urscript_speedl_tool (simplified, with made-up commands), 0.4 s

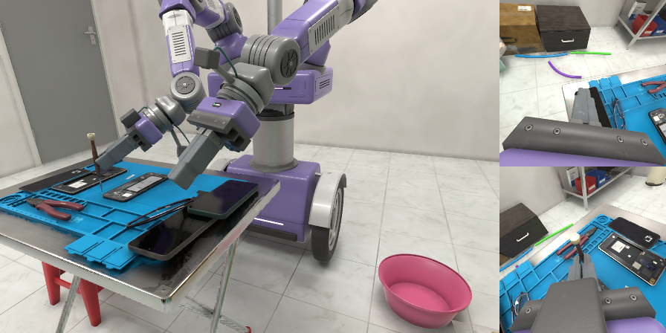R -304 191 572, -76 53 -37, -44 0 90, 7. L -98 151 372, -58 64 -50, -65 0 76, 0. Camera 272, -1 35 94, 100 4 0

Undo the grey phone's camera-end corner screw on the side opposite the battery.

right: speedl(in_tool([-0.004, -0.007, 0.001, -0.52, 0.00, 0.33]), a=5)
right: rq_move(255)
left: speedl(in_tool([0.000, 0.000, 0.000, 0.00, 0.00, 0.00]), a=5)
left: rq_move(255)
